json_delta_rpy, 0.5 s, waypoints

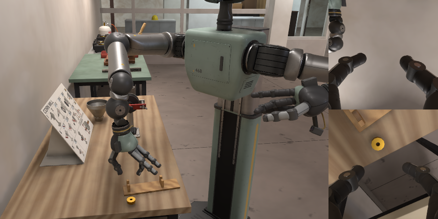R 570 16 137, -6 12 -99, -54 83 14, 52, tips 0 -36 145, 23 102 130, 0 34 147, -23 103 129. L 450 422 440, 72 -63 -29, 68 72 12, 46, tips 0 32 145, 23 -103 129, 0 -31 146, -23 -103 129. Base. Camera 1074 724 696, -64 -68 -36, -73 69 1

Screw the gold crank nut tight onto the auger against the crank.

{"right": {"position": {"x": 1.1, "y": 3.0, "z": -72.1}, "rotation": {"roll": -6.8, "pitch": -3.5, "yaw": 5.2}, "grip": 0.42, "thumb": {"thumb_x": 0.0, "thumb_y": 0.1, "thumb_z": 0.1}, "index": {"index_x": 0.0, "index_y": -0.5, "index_z": 0.5}, "middle": {"middle_x": 0.0, "middle_y": 0.3, "middle_z": 0.1}, "ring": {"ring_x": 0.0, "ring_y": 0.0, "ring_z": 0.1}}, "left": {"position": {"x": 0.0, "y": -0.3, "z": 0.0}, "rotation": {"roll": 0.1, "pitch": 0.0, "yaw": -0.2}, "grip": 0.37, "thumb": {"thumb_x": 0.0, "thumb_y": -0.3, "thumb_z": 0.0}, "index": {"index_x": 0.0, "index_y": -0.1, "index_z": -0.1}, "middle": {"middle_x": 0.0, "middle_y": -0.1, "middle_z": -0.1}, "ring": {"ring_x": 0.0, "ring_y": 0.2, "ring_z": 0.2}}, "base": {"forward": 0.0, "left": 0.1, "turn_left": 0.0}}
